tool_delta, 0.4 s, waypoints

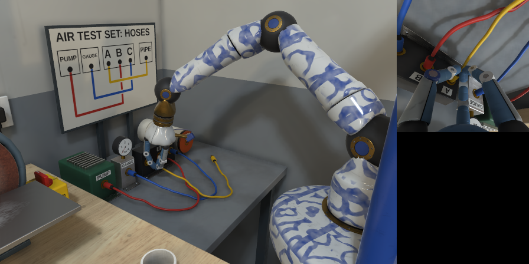R -129 451 891, -18 98 12, -46 2 -89, 0, tips 0 -13 147, 6 3 147, -3 3 148. Base. Camera 506, 0 36 93, 100 -1 0

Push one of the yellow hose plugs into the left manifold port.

R500500500500498500555t500535474i459477454m540475451 B500500500
